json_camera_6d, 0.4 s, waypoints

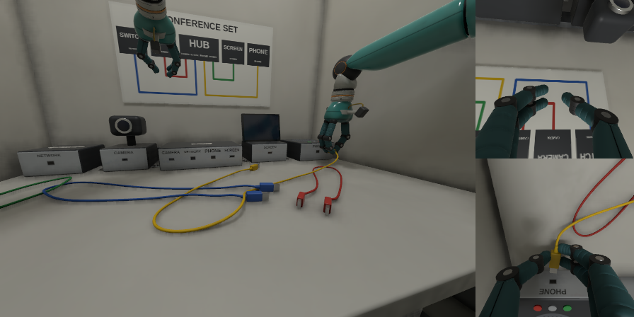R 313 -31 522, -1 96 27, -95 7 -29, 8, tips 0 -13 145, 12 12 146, -12 13 146. L -229 -273 484, -27 37 89, -95 4 -30, 20, tips 0 19 145, 12 -18 147, -12 -18 147. Base. Head -24 12. Camera 984, 0 -98 -21
{"right": {"position": [0.313, -0.031, 0.522], "rotation": [0.297, 0.262, -0.918, -0.955, 0.069, -0.289], "gripper": 0.008, "thumb": [0.000, -0.013, 0.145], "index": [0.012, 0.012, 0.146], "middle": [-0.012, 0.013, 0.146]}, "left": {"position": [-0.229, -0.273, 0.484], "rotation": [0.142, 0.929, -0.342, -0.953, 0.036, -0.300], "gripper": 0.020, "thumb": [0.000, 0.019, 0.145], "index": [0.012, -0.018, 0.147], "middle": [-0.012, -0.018, 0.147]}, "base": [0.000, 0.000, 0.000], "head": [-0.420, 0.211]}

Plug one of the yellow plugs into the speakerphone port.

{"right": {"position": [0.313, -0.024, 0.538], "rotation": [0.399, 0.262, -0.879, -0.917, 0.103, -0.385], "gripper": 0.000, "thumb": [0.000, 0.004, 0.136], "index": [0.012, -0.002, 0.140], "middle": [-0.012, -0.001, 0.140]}, "left": {"position": [-0.229, -0.273, 0.484], "rotation": [0.143, 0.929, -0.342, -0.953, 0.036, -0.300], "gripper": 0.020, "thumb": [0.000, 0.019, 0.146], "index": [0.012, -0.018, 0.147], "middle": [-0.012, -0.018, 0.147]}, "base": [0.000, 0.000, 0.000], "head": [-0.417, 0.211]}
